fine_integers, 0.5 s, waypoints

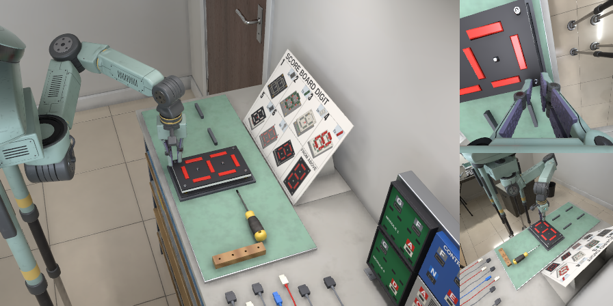R 570 43 66, 0 0 -100, -97 25 0, 15. Base. Camera 333 -1082 1115, 26 69 -67, 94 -34 0
56993,4300,6604,-19259,24796,41,1460,0,0,0

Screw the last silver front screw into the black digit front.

56350,4095,6597,-29994,9344,44,1463,-4,-5,0
